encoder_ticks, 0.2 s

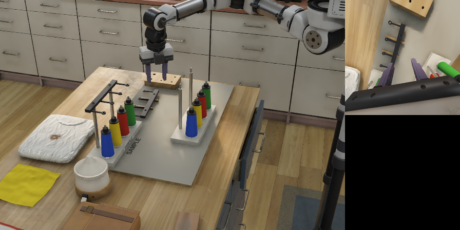R joints 32 100 -94 91 -83 88 112, 784 118 134, 3 -5 -100, -80 -59 1, 46. Torso joints 622. Base. Camera 234 1516 897, 28 -80 -52, -95 -33 -1
2413,3186,982,3086,1102,3047,3325,46,622,0,0,2048

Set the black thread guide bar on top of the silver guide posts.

2396,3171,969,3038,1105,3038,3395,46,622,0,0,2048
